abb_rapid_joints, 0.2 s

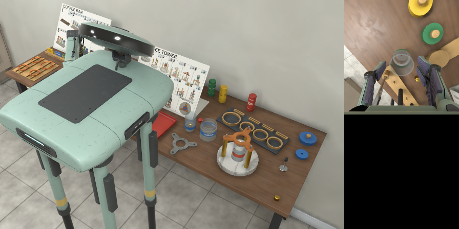R joints -93 94 87 51 -91 -96 161, 490 622 91, 0 0 -100, 87 -50 0, 76. Torso joints 605. Base. Camera -608 -697 1253, 63 40 -66, 55 -83 2
MoveAbsJ [-92.8,94.3,86.6,51.4,-91.5,-95.5,161.2], vmax, fine, tool0;
g_MoveTo 75.6;
Set_torso [605.0];
Set_base [0.0,0.0,0.0];

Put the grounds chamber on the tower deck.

MoveAbsJ [-93.0,93.3,86.7,51.9,-90.8,-94.8,161.0], vmax, fine, tool0;
g_MoveTo 50.6;
